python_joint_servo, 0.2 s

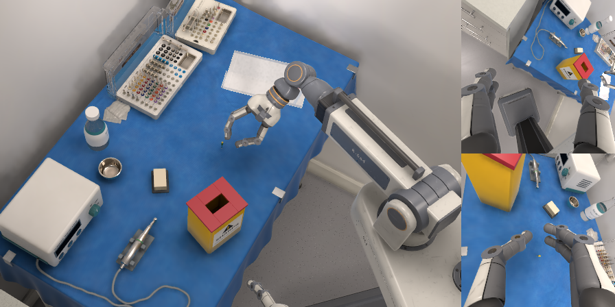R joints 70 85 19 48 -83 -33, 374 -534 159, 71 19 -68, 58 -71 40, 18, tips 0 -18 145, 12 17 146, -12 18 147. L joints -10 116 14 22 -91 91, 510 -10 350, 32 -45 -84, -32 -88 35, 126, tips 0 75 145, 12 -74 147, -12 -74 147. Torso joints 701. Camera 734 295 1682, -19 -45 -87, -96 28 7
right.servo_j([1.220, 1.489, 0.019, 0.831, -1.453, -0.580])
right.gripper.move(0.018)
right.move_thumb(0.000, -0.018, 0.145)
right.move_index(0.012, 0.017, 0.146)
right.move_middle(-0.012, 0.018, 0.147)
left.servo_j([-0.182, 2.033, 0.014, 0.391, -1.592, 1.591])
left.gripper.move(0.126)
left.move_thumb(0.000, 0.075, 0.145)
left.move_index(0.012, -0.074, 0.147)
left.move_middle(-0.012, -0.074, 0.147)
torso.move(0.701)

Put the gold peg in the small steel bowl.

right.servo_j([1.283, 1.411, 0.025, 0.837, -1.342, -0.594])
right.move_index(0.012, 0.017, 0.147)
